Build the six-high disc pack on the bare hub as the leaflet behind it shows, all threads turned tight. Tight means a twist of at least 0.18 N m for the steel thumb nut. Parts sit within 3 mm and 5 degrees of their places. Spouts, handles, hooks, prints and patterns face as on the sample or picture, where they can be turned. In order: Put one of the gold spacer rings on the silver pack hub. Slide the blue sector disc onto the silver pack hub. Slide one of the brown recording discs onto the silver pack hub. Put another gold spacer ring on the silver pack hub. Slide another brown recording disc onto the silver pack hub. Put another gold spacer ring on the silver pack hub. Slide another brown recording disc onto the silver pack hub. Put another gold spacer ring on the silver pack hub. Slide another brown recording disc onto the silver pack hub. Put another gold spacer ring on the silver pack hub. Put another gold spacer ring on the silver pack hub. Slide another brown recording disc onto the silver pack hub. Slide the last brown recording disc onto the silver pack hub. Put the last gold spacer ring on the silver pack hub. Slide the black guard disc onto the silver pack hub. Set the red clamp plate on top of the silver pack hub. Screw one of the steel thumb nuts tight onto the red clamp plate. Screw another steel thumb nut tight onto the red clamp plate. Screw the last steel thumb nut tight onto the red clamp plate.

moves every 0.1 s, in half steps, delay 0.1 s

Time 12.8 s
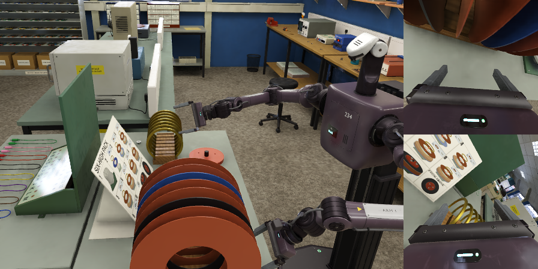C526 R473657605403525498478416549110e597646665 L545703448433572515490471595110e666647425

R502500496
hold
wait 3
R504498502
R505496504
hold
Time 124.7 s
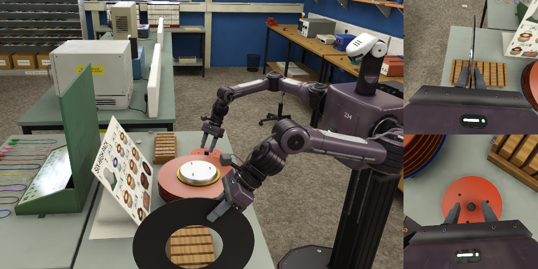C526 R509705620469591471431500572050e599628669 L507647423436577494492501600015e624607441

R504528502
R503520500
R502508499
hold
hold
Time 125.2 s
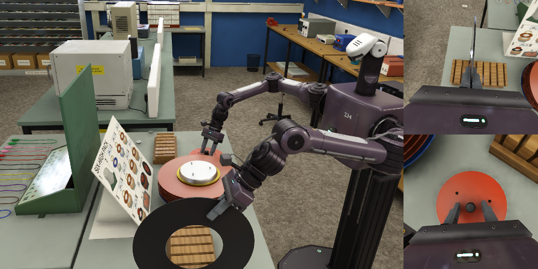C526 R509711621470591471431500572050e598629669 L507647423436577494492501600002e624607441

R504498499500500500460
R504498499500500500460
R502498499500500500460
hold
hold
hold
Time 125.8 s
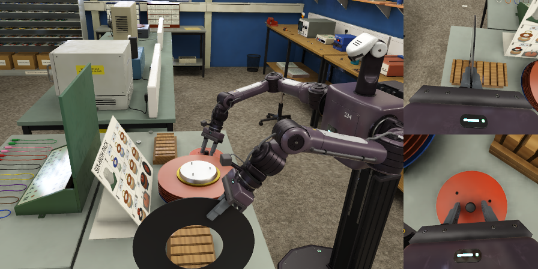C526 R509711621470591471431500572050e598629669 L507647423436577494492501600002e624607441

hold
R503498500501500502463
hold
hold
hold
hold
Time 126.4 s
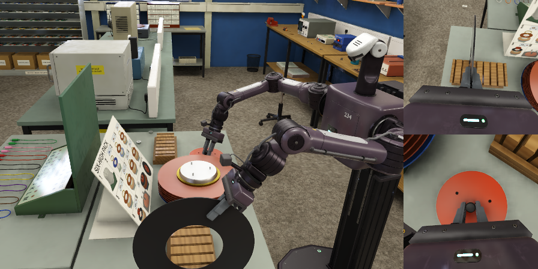C526 R509711621470591471431500572021e598629669 L507647423436577494492501600002e624607441

hold
hold
hold
R502498499
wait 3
R502490499 L504488499
R502480499 L504472499
R502464499 L503448500
R504454499 L504430502
R504444499 L507414502499500506500
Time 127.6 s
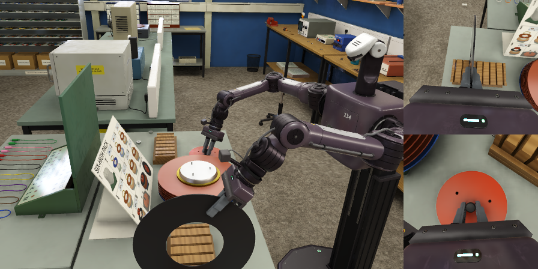C526 R509707621469591471431499572021e599628670 L507640423437578494492501600002e621602445

R503438498498502501500 L506408505501500504500
R501436494498504501500 L504424519509498506500
R498440491497504502500 L505448536519498509500
R496440485497504502500 L507472547527498510500
R497440480497506502500 L512488556533498511500e526516461
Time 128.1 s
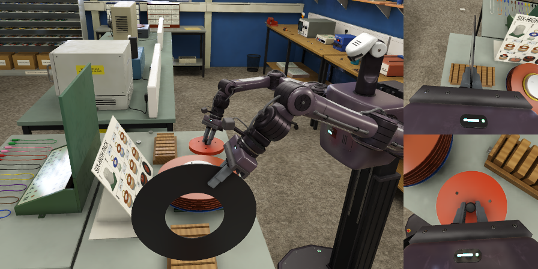C526 R509691620468590471433500574021e600626670 L507622429434576501491491599002e620596450

R497440472497508502500 L513500565534498509500
R497446470497508502500e484488489 L514504572536498511500
R495450464497506502500 L511508579537498510500
R493454458497506502500 L511512579539498509500
R493456453497508502500 L512516580537498510500
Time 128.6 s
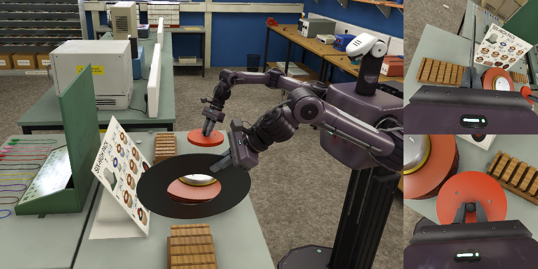C526 R507678612464589470437501578021e597624668 L509623447429567521490461591002e627604439

R493456450495508504500 L512518580537498510500
R495456449497506502500 L514520579539498509500
R495458449498506504500 L514522579539498509500e516558485
R494458448497508502500 L514528582539500509500e519558486
R494458448497508502500 L514536582539500509500
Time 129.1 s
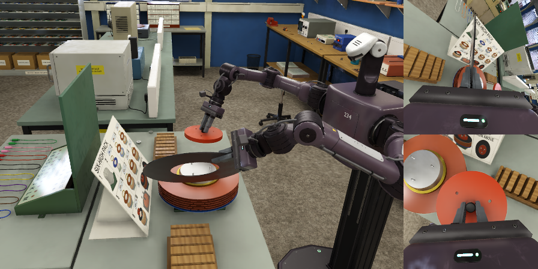C526 R504667599460587470443502582021e590622663 L511629469423550540492430571002e634621431

R494460448497506502500 L512546580538498507500
R494462448497506502500e467476465 L512554580536498505500
R495464446498506501500e471462464 L514562579536500505500
R497464445498506501500e470460460 L513566578536500505500
R497470445498506501500e471462457 L513568575535498507500
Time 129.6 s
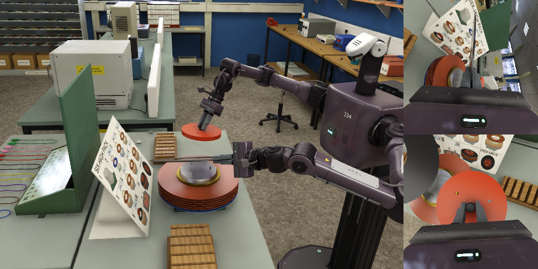C526 R502658584458586471449504586021e581616655 L513643491420529552495410543002e639639430

R496478444499506498500e474456455 L512566573535498507500
R497488442500506497500e476454451 L512570570534500505500
R499498441502506499500e475460446 L512568566531500505500
R499510438503506498500e473474443 L510566560528500504500
R499520438505506496500e470484435 L508560551524500505500
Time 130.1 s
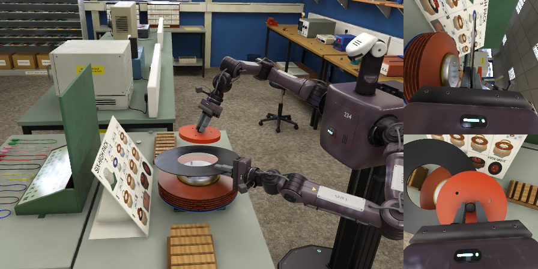C526 R500654567458587475455504589021e574603640 L515666513417508556498401511002e640662439

R500528440505504496500 L508554534518498504500
R502534439505504496500 L506546518512500503500
R503538440505504496500 L505536506
R503540443503504498500 L504530502e496510511
R501540452504504499500 L504524499
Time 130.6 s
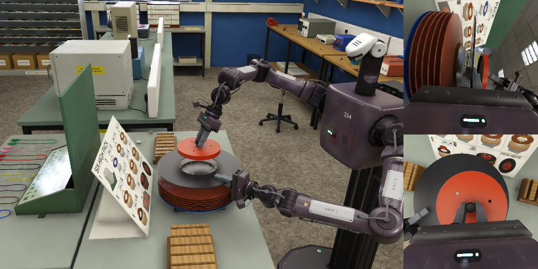C526 R499663551460589480459502591021e568603627 L516679520417501556499400501002e640670444

R502538459504504499500 L503518500505500504500
R503532470 L503512500
R504526485 L503506500
R505520496 L504500502
R503512500
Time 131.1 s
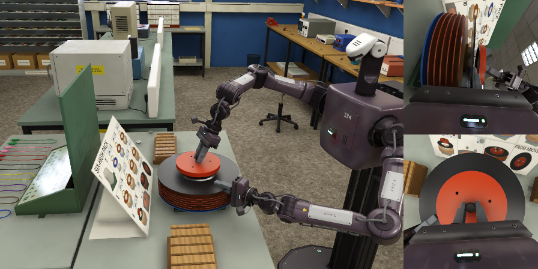C526 R498674541460590484461500592021e564607616 L516685519417501556499400500002e640671445

R503506500
R503504500 L503494500
hold
hold
hold
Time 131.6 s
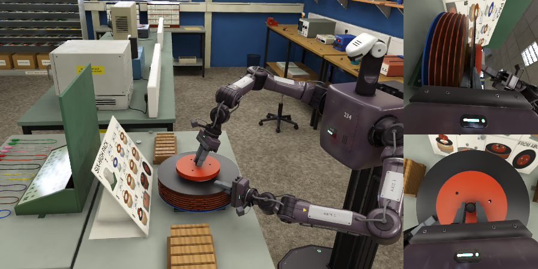C526 R498677541460590483461500592021e564608616 L516686520417501556499400500002e640671445

hold
L503494500504500505500
R504494502 L503492500
hold
R504496502
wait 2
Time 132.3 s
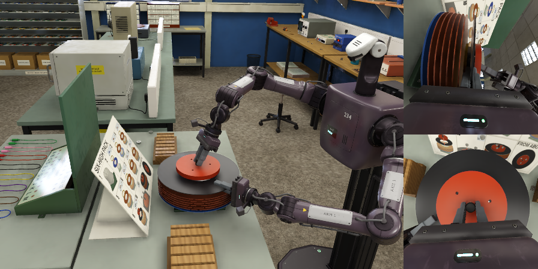C526 R498677542460590483461500592021e564608617 L516685520417500556500400500002e640671445

hold
L503496500
L503496500503500500500
L504494502500500497500
L503490500499500498500
L503492500500500500500
L503492500502500499500
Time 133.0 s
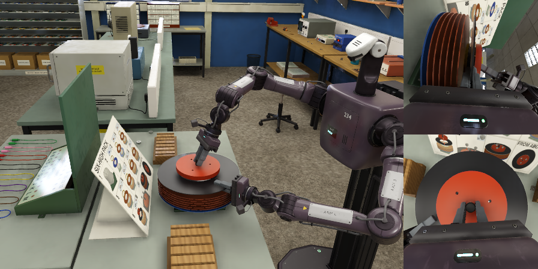C526 R498677542460590483461500592021e564608617 L516685520417504556497400502002e640670445

L503492500502500499500
hold
hold
hold
L503496500499500498513
hold
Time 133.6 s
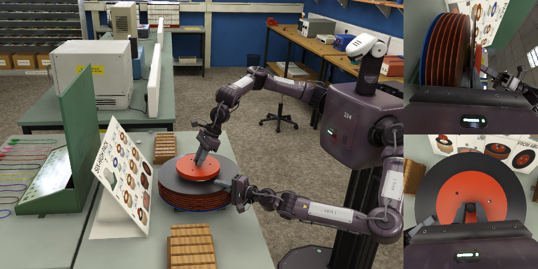C526 R498677542460590483461500592021e564608617 L516685520417506556494400503002e640669444

L503500500501500502500
hold
hold
hold
hold
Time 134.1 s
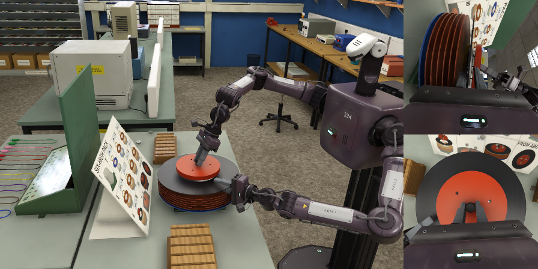C526 R498677542460590483461500592021e564608617 L516685520417507556494400504016e640669444

hold
hold
hold
hold
hold
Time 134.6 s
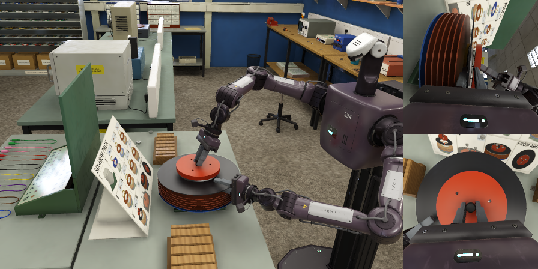C526 R498677542460590483461500592021e564608617 L516685520417507556494400504016e640669444

L510498497
R504498502 L520498490
R506500501 L529496481
R506500501500498500500 L535496477
L539500476
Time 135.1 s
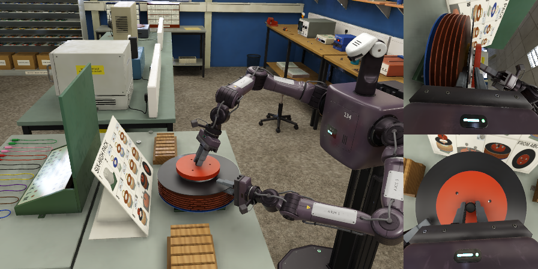C526 R498677542460590483461500592021e564609617 L519685518417507556494400504016e643669442

L539502476
L541500472e531482477
L545498467500498500500
R504498499 L541488452497494502500
R504500499 L534476438492490503500
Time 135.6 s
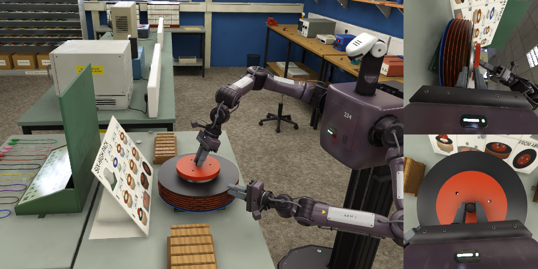C526 R499678542461590483460500592021e564609617 L530685510417507555494400504015e653665435

R503502500 L524464422490484503500
R501506502 L519456414488480504500
R502508503 L515454412489480506500
R504508502 L515452412489480506500e536452478
R503508500 L516452411488478507500e536450481
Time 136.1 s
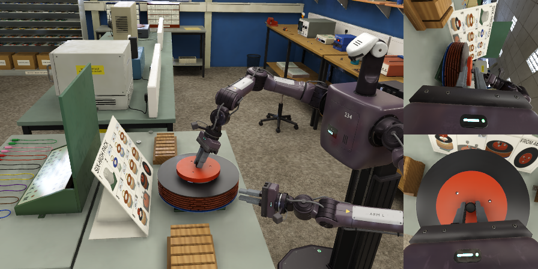C526 R499680542461590483460500592021e564610617 L536676488409508541496401512015e667654428

R501506502 L518452410486478505500
R504504502 L517454412488478504500
R504502502 L517454415489480506500
L513462430489484506500
L510472453492488503500
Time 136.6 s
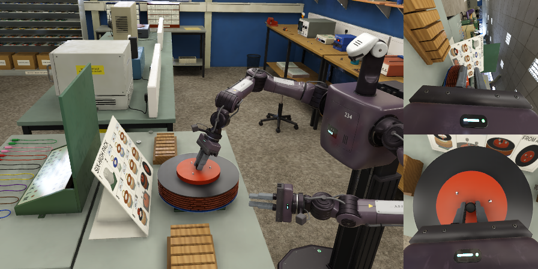C526 R499682542461590483460500592021e563611617 L541663464403508521497403523015e678640424

L506484478
L502494493498498501500
L501498502
hold
hold
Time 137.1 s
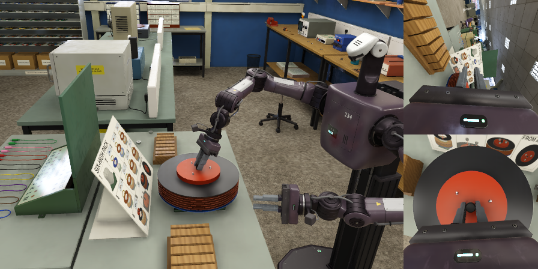C526 R499682542461590483460500592021e563611617 L542660457401507515497404527015e681636424

hold
L502500503
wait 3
R501500502500500500524
hold
hold
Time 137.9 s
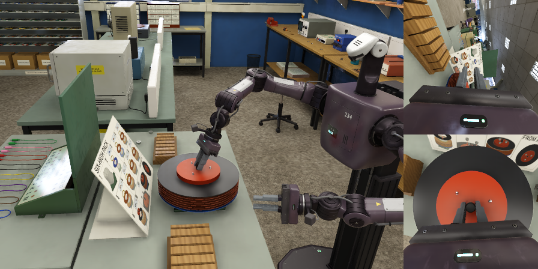C526 R499682542461591483460500592021e563611617 L542660457401507515497404527015e681637424

hold
hold
hold
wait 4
R501500504
hold
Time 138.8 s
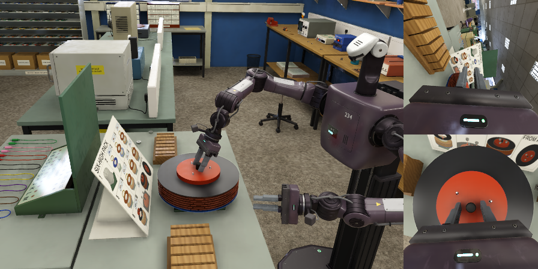C526 R499682542461591483460500592045e563611617 L542660457401507515497404526015e681637424

hold
hold
R502496503e500492493 L501494502
R502484503e500480493 L501484502e494488499
R501466502e500470493 L502468503e494474499
R501454502e500464493 L502454503e497468500
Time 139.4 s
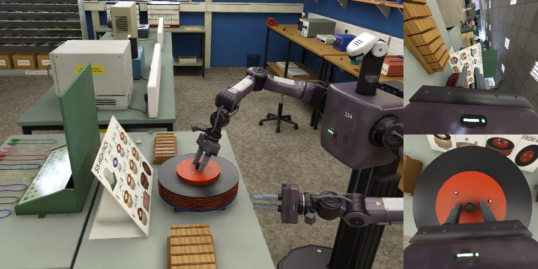C526 R499681542461591484460500592045e564609617 L542659457401507515497404526015e681635424

R502458503e498466494 L502456503e496470501
R502460503e498464494 L502460503e496468501
R501462502e498464494 L501462502e494466499
R501460502e498464494 L501460502e494466499
R502462503e498464494 L501460502e496468501
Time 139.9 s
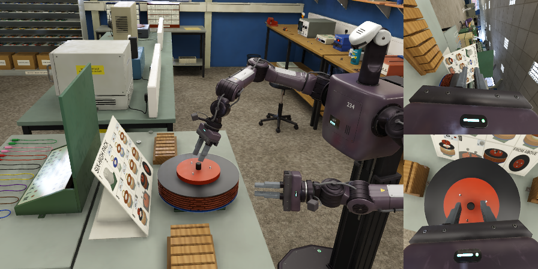C526 R499669542461590483460500592045e564598617 L542647457401507515497404526015e681625423

R502460503e498462494 L502460503e496466501
R502462503e498462494 L502462503e494464499
R502472503e498468494 L502472503e493470500
L501486502
R501498502
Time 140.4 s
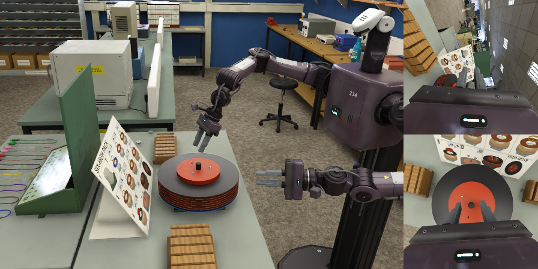C526 R499659542461591483460500592045e564588617 L542637457401507515498404527015e681614423

hold
L502494503
hold
hold
B500495505
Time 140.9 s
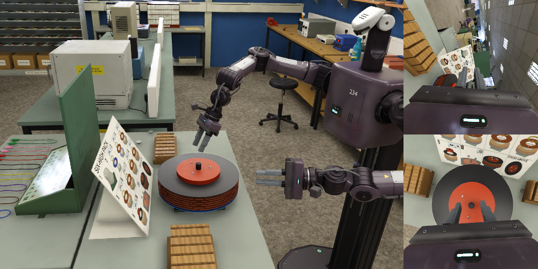C526 R499659542461591483460500592045e564587617 L542637457401507515497404526015e681613423

B499487513
B499477522
B499468530
B499460538
B499453545
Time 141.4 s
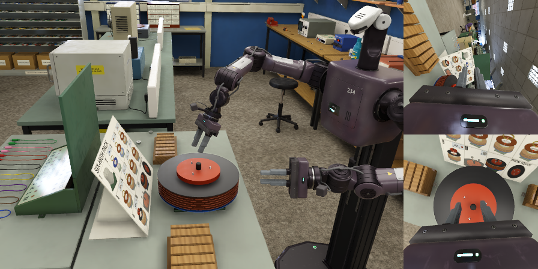C526 R497659539462591481455499589045e557587619 L546637457401507509496404526015e686614433

B499447551
B500442557
B500438561
B500435563
B500434563
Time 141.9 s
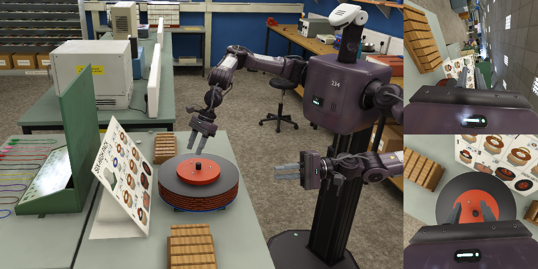C526 R494659533467591474437500578045e537587623 L558637463401507489491404525015e701614468

B500434564
B500435563
B500437561
B500441557
B500447552
